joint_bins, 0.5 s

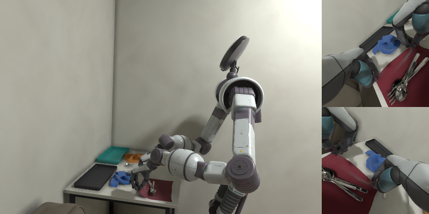R joints 29 8 -52 104 -6 -80 42, 556 144 51, 4 1 -100, 98 20 4, 0, tips 22 52 152, 30 68 154, 6 68 152. L joints 11 56 -24 115 31 -51 30, 549 330 54, 3 -1 -100, -98 19 -4, 0, tips 22 -52 150, 29 -69 153, 6 -68 152. Torso joints 554. Base. Camera 266 1489 704, 16 -98 -14, -98 -17 6

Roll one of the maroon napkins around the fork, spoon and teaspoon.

113 136 119 146 95 143 141 0 128 128 128 128 128 128 128 128 128 90 132 151 144 97 160 146 0 128 128 128 128 128 128 128 128 128 128 128 128 128
